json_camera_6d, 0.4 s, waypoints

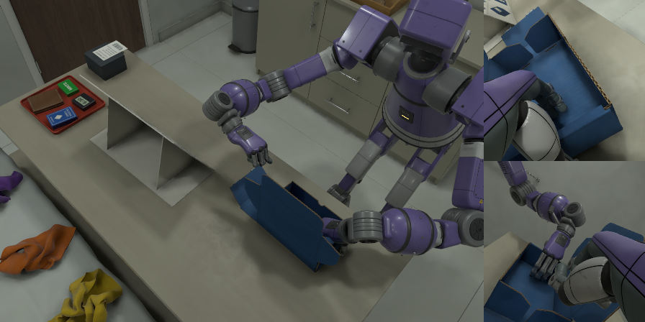R 60 19 1250, 28 83 48, 61 23 -76, 0, tips 34 65 102, 21 42 64, 5 40 64, -10 38 59. L 253 241 1234, 7 71 71, 72 45 -52, 70, tips 15 -4 125, 21 -89 125, 4 -88 125, -12 -90 122. Base. Camera 1121, 3 -64 -77
{"right": {"position": [0.060, 0.019, 1.250], "rotation": [0.738, -0.506, 0.445, 0.612, 0.226, -0.758], "gripper": 0.000, "thumb": [0.034, 0.065, 0.102], "index": [0.021, 0.042, 0.064], "middle": [0.005, 0.040, 0.064], "ring": [-0.010, 0.038, 0.059]}, "left": {"position": [0.253, 0.241, 1.234], "rotation": [0.689, -0.545, 0.478, 0.722, 0.454, -0.523], "gripper": 0.070, "thumb": [0.015, -0.004, 0.125], "index": [0.021, -0.089, 0.125], "middle": [0.004, -0.088, 0.125], "ring": [-0.012, -0.090, 0.122]}, "base": [0.000, 0.000, 0.000]}

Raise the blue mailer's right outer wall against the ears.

{"right": {"position": [0.061, 0.020, 1.250], "rotation": [0.739, -0.506, 0.444, 0.612, 0.230, -0.757], "gripper": 0.000, "thumb": [0.034, 0.066, 0.102], "index": [0.021, 0.041, 0.063], "middle": [0.005, 0.040, 0.064], "ring": [-0.010, 0.038, 0.059]}, "left": {"position": [0.253, 0.249, 1.242], "rotation": [0.689, -0.546, 0.476, 0.721, 0.453, -0.524], "gripper": 0.070, "thumb": [0.015, -0.004, 0.125], "index": [0.021, -0.089, 0.125], "middle": [0.004, -0.089, 0.125], "ring": [-0.012, -0.090, 0.122]}, "base": [0.000, 0.000, 0.000]}
